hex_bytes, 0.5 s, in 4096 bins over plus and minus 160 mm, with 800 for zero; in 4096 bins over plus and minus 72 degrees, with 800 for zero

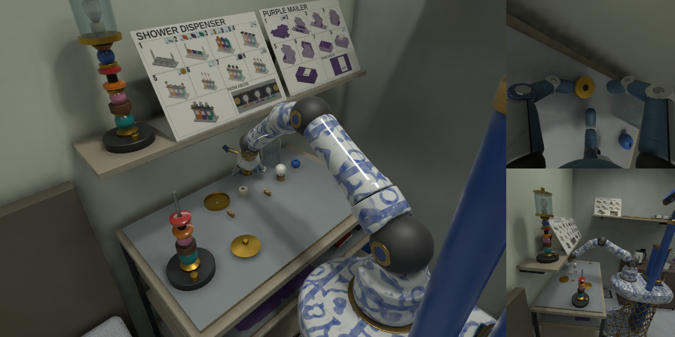R -57 687 1087, -10 77 63, 80 -32 51, 52, tips 0 -34 135, 29 17 135, -29 17 135. Base. Camera 734, -3 54 84, 100 5 0

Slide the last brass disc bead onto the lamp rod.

82D82C940800800800A8F8008217EC7EA7E67EA81B7EC7ED800800800
